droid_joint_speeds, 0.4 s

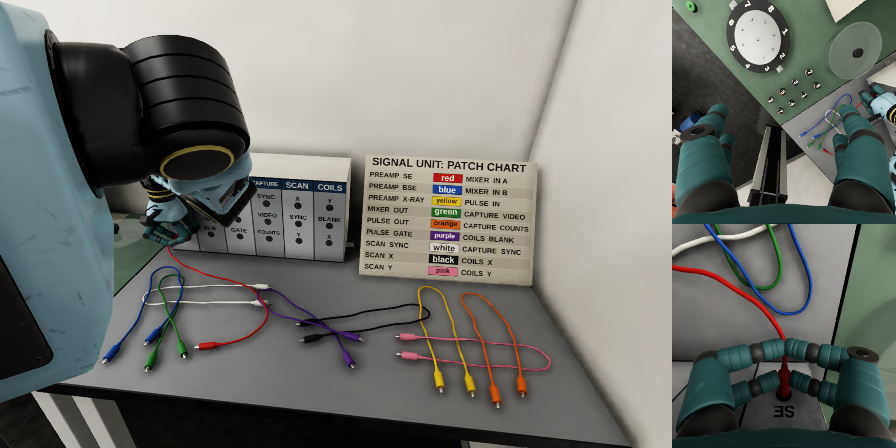R joints 47 16 -37 54 -144 90 142, 576 -213 46, 0 0 -100, 56 83 0, 0, tips 19 -5 107, 19 6 107, -19 11 107, -19 -11 107. L joints 125 16 -125 70 -50 83 -32, 546 108 362, 0 0 -100, 29 -96 0, 112, tips 19 66 131, 19 -66 131, -19 -66 131, -19 66 131. Torso joints 771. Base. Camera -256 -198 520, 76 -44 -48, -49 -87 3

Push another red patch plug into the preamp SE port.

[0.08, -0.04, 0.00, -0.18, 0.00, -0.06, -0.08, 1.00, 0.000, 0.000, 0.000, 0.000, 0.000, 0.000, 0.000, 0.000, 0.000, 0.000, 0.000, 0.000, -0.01, -0.01, 0.00, -0.02, 0.00, 0.00, -0.01, 0.00, 0.000, 0.000, 0.000, 0.000, 0.000, 0.000, 0.000, 0.000, 0.000, 0.000, 0.000, 0.000, 0.000, 0.000, 0.000, 0.000]
